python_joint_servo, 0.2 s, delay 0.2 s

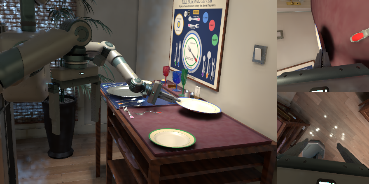R joints 109 105 -79 130 -74 115 -102, 275 -551 221, 0 0 -100, -77 -64 0, 128. L joints 85 39 -116 100 -12 -44 22, 817 161 65, 91 -28 -31, -29 9 -95, 3. Torso joints 655. Base. Camera 305 -1357 532, 17 95 -26, 98 -17 4
right.servo_j([1.897, 1.840, -1.378, 2.266, -1.297, 2.009, -1.788])
right.gripper.move(0.128)
left.servo_j([1.490, 0.676, -2.027, 1.738, -0.215, -0.772, 0.389])
left.gripper.move(0.003)
torso.move(0.655)
base.move(0.000, 0.000, 0.000)

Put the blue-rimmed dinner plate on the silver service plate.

right.servo_j([1.898, 1.842, -1.377, 2.268, -1.297, 2.010, -1.788])
left.servo_j([1.538, 0.742, -2.025, 1.830, -0.201, -0.796, 0.362])
left.gripper.move(0.001)
